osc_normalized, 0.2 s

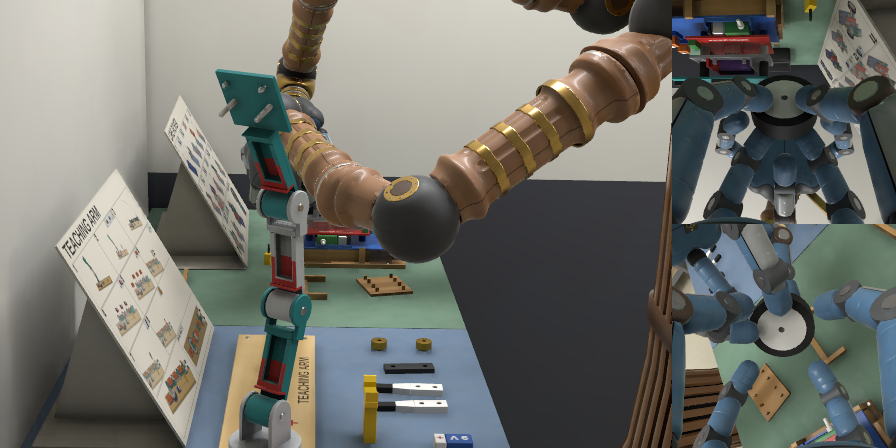R 633 -232 193, 0 83 -56, 0 -56 -83, 75, tips 0 -48 179, 47 0 179, 0 47 179, -48 0 179. L 632 -184 190, 0 -83 -56, 71 39 -59, 36, tips 0 27 179, 27 0 179, 0 -28 178, -28 0 178. Base. Camera 506 1751 652, 2 -96 -27, -100 -2 2

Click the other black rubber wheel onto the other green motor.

[0.018, -0.216, 0.127, -0.081, 0.012, -0.030, 0.23, 0.000, 0.000, 0.000, 0.000, 0.000, 0.000, 0.000, 0.000, 0.000, 0.000, 0.000, 0.000, 0.000, 0.006, 0.019, 0.000, 0.000, 0.000, 0.67, 0.000, 0.000, 0.000, 0.000, 0.000, 0.000, 0.000, 0.000, 0.000, 0.000, 0.000, 0.000, 0.000, 0.000, 0.000]
